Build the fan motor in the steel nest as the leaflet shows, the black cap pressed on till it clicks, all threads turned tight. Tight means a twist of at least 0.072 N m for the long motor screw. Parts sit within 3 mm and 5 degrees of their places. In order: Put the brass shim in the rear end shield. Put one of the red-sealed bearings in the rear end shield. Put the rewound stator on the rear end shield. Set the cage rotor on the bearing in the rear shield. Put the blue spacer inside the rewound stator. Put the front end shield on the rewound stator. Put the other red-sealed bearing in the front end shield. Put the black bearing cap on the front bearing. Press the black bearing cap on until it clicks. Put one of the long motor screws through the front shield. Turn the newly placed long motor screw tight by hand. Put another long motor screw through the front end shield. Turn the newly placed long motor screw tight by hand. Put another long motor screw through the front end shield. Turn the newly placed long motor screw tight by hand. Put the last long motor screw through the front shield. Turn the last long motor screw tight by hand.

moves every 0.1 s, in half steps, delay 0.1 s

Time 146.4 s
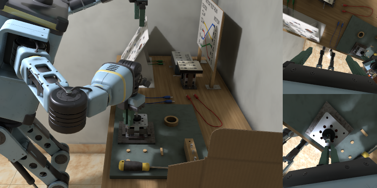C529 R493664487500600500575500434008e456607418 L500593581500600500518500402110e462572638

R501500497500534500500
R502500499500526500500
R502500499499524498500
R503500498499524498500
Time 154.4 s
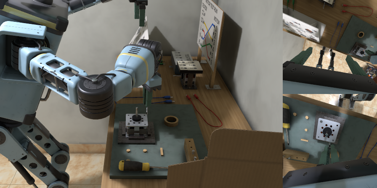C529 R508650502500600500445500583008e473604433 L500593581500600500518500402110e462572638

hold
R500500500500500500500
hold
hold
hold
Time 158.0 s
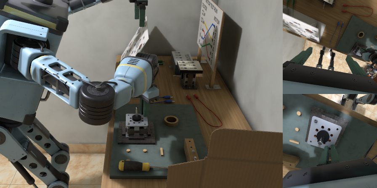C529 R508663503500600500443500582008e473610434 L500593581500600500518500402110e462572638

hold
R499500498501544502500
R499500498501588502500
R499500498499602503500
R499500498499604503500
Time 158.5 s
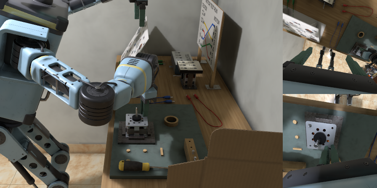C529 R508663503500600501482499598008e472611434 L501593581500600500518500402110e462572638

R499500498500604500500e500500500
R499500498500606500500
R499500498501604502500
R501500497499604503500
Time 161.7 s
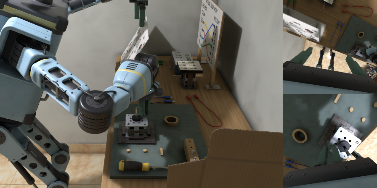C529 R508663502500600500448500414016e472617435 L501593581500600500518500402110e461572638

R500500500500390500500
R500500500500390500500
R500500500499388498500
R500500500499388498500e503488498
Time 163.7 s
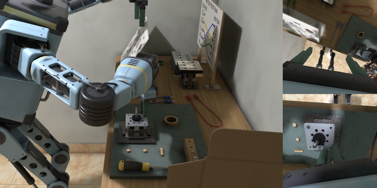C529 R508663503500600500442500581016e473610434 L501593581500600500518500402110e462572638

R500500500500438500500
R499502498500478500500
hold
R500498500500500500484
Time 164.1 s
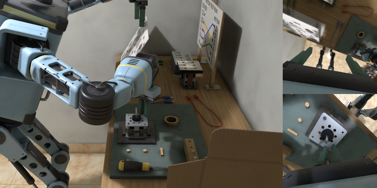C529 R508663502500600500422500562016e472610434 L501593581500600500518500402110e461572638

hold
hold
R500500500
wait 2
R500500500500546500500
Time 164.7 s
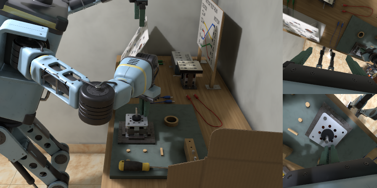C529 R508663502500600500422500562008e472610434 L501593581500600500518500402110e461572638

R500500500501594502500e500500500
R500500500501610502500
R500500500501610502500
R502500499500610500500
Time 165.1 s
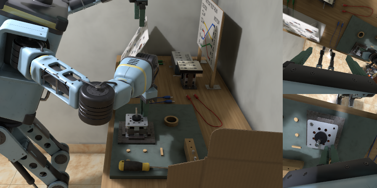C529 R508663503500600500486500599008e472611434 L500593581500600500518500402110e461572638

R502500499500610500500
R502500499501612502500e500500500
R501500497501610502500
R501500497500612500500
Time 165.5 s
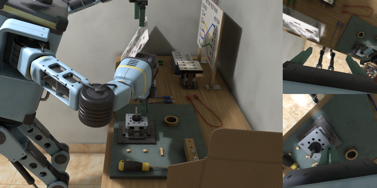C529 R508663503500600501564499577008e472612434 L501593581500600500518500402110e461572638

R501500497498610501500
R500500496499610503500
R500500496501610502500e499502498
R500500496501610502500
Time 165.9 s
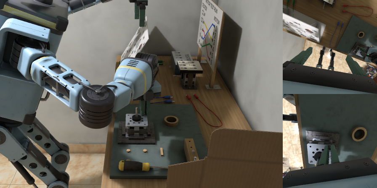C529 R508663503500600500599500514008e472613434 L501593581500600500518500402110e462572638

R498500497499610503500
R498500497499610503500
R498500497499610503500e500502500
R495500496499610503500
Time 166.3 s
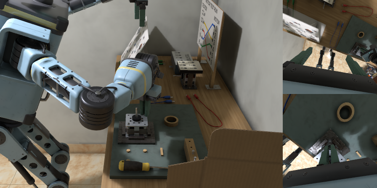C529 R508663503501600500569500428008e472615434 L501593581500600500518500402110e462572638

R495500496499610503500
R496500498499610503500
R496500498501612502500
R496500498501610502500e497502499
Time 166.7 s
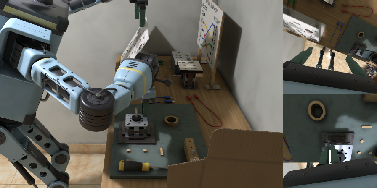C529 R508663503501600500503500400008e472617435 L501593581500600500518500402110e462572638

R496500498502608503500
R497500499502610503500
R497500499499610503500
R497498499499610503500e501506502
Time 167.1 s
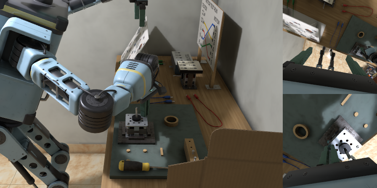C529 R508663502500600500427500431008e471618435 L501593581500600500518500402110e461572638

R497498499501610502500
R498498501500610500500
R498498501500596500510
R498498501500516500508
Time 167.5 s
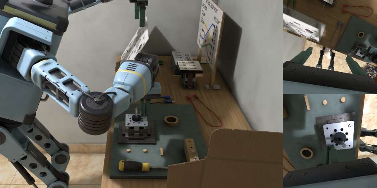C529 R508663502500600500401500514008e471620435 L501593581500600500518500402110e462572638

R500498500500434500500e501488497
R500500500500398500500
R500500500500390500500
R500502500500388500500
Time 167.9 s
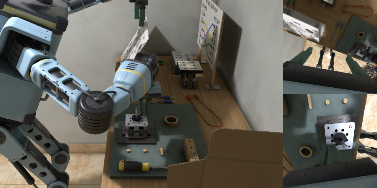C529 R508663503500600500408500461016e471618435 L500593581500600500518500402110e461572638

R500500500499390498500
R500500500499390498500e502488496
R500500500500390500500
R500500500500390500500
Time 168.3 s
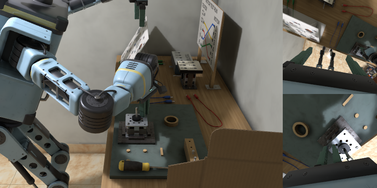C529 R508663502500600500478500402016e472616435 L501593581500600500518500402110e462572638

R500500500499392498500
R500500500499390498500e501488497
R500500500500388500500
R500500500500390500500
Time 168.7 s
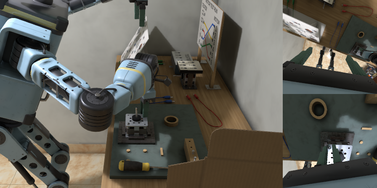C529 R508663502500600500549500413016e472614434 L500593581500600500518500402110e461572638

R500500500499390498500
R500500500499390498500
R500500500499390498500e502490499
R500500500500390500500
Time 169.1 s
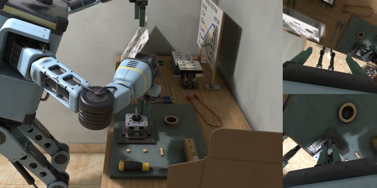C529 R508663502500600500599500487016e472613434 L501593581500600500518500402110e462572638

R500500500500388500500
R500500500499390498500
R500500500499390498500
R500500500499390498500e502490499
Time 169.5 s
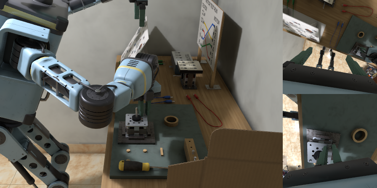C529 R508663502500600500582500558016e472613434 L501593581500600500518500402110e462572638

R500500500500390500500
R500498500500392500500
R500500500499390498500
R500500500499390498500
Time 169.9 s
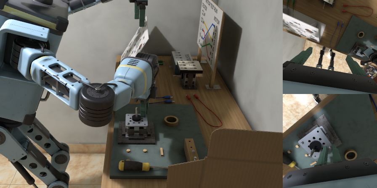C529 R508663502500600500513500599016e472611434 L501593581500600500518500402110e462572638

R500500500500390500500e501490497
R500500500500390500500
R500500500502398499500
R500500500502436499500
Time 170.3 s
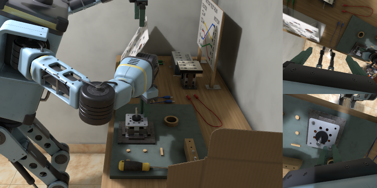C529 R508663502500600500428500570016e473610434 L501593581500600500518500402110e462572638

hold
hold
R500500500500500500484
hold
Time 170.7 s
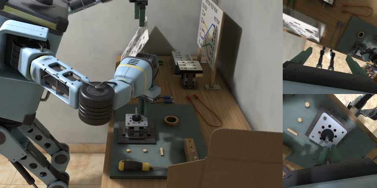C529 R508663502500600501422499562016e472610433 L501593581500600500518500402110e462572638

hold
hold
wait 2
R500500500498546501500
R500500500498594501500e501500502
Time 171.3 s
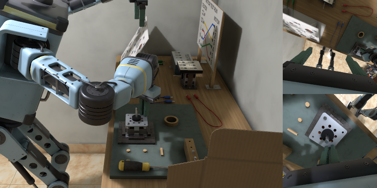C529 R508663502500600500431500572008e473610434 L501593581500600500518500402110e462572638

R500500500500610500500
R500500500500610500500
R502500499501610502500
R502500499501610502500e500502500
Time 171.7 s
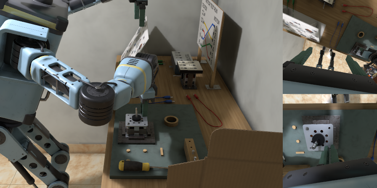C529 R508663503500600500507500600008e472611434 L500593581500600500518500402110e462572638

R502500499500612500500
R501500497500612500500
R501500497501610502500
R501500497501610502500e500500500
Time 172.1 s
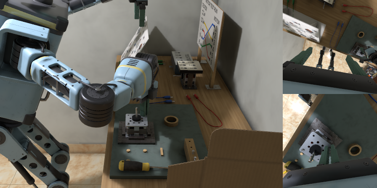C529 R508663503500600501579500562008e472613434 L501593581500600500518500402110e462572638

R501500497498612501500
R501500497498610501500
R500500496501610502500
R498500497501608502500
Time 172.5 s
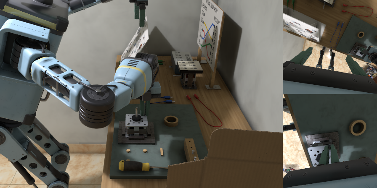C529 R508663503500600500598500482008e472614434 L501593581500600500518500402110e462572638

R498500497499610503500e500502500
R498500497499610503500
R498500497499610503500
R498500497499612503500
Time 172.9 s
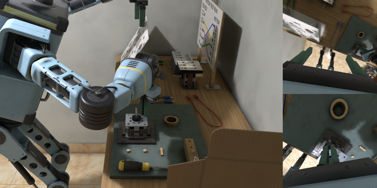C529 R508663503501600500561500421008e472615435 L501593581500600500518500402110e462572638

R496500498501610502500
R496500498501608502500e497502499
R496500498501610502500
R497500499501610502500
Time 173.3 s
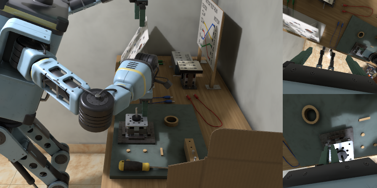C529 R508663503501600500472500404008e472616435 L501593581500600500518500402110e461572638

R497500499499610503500
R497500499502610503500e500504500
R497500499501610502500
R497500499501608502500
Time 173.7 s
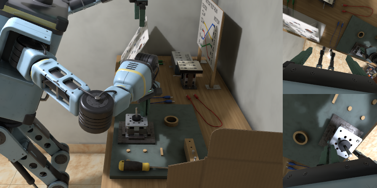C529 R508663502500600500415500447008e471618435 L501593581500600500518500402110e462572638

R497500499501610502500
R498498501501596502510
R498498501500518500508e501496502
R500500500500434500500
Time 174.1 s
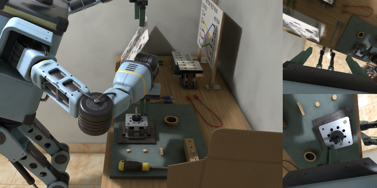C529 R508663503500600500400500509017e471619435 L501593581500600500518500402110e462572638

R500500500500398500500
R500502500499390498500
R500500500499390498500
R500500500499388498500e503486498
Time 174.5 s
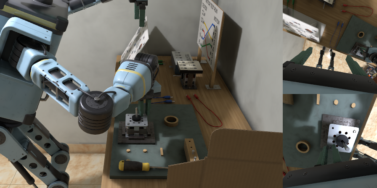C529 R508663502500600500418500443016e471618435 L501593581500600500518500402110e462572638

R500500500500390500500
R500500500500390500500
R500500500499390498500
R500500500499388498500
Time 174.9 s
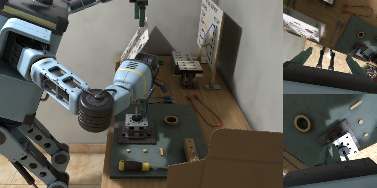C529 R508663502500600500487500401016e472616435 L501593581500600500518500402110e462572638

R500500500499388498500e502488499
R500500500499390498500
R500500500499390498500
R500500500500390500500
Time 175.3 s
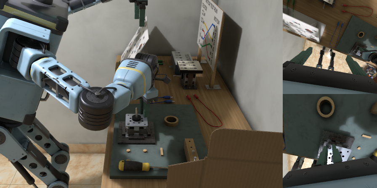C529 R508664503500600500573500432016e472614434 L500593581500600500518500402110e462572638

R500500500500390500500
R500500500499390498500e502490499
R500500500499390498500
R500500500499390498500
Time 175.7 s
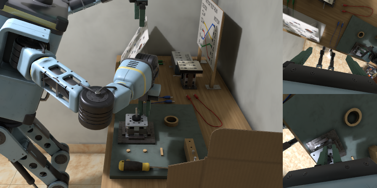C529 R508663503500600500600500509016e472613434 L501593581500600500518500402110e462572638

R500502500499390498500
R500500500499388498500
R500500500499390498500e502488499
R500500500500390500500
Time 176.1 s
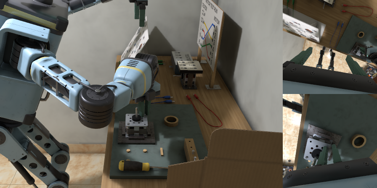C529 R508664503500600500568500573016e472612434 L501593581500600500518500402110e462572638

R500500500500390500500
R500500500499390498500
R500500500499390498500
R500500500499390498500
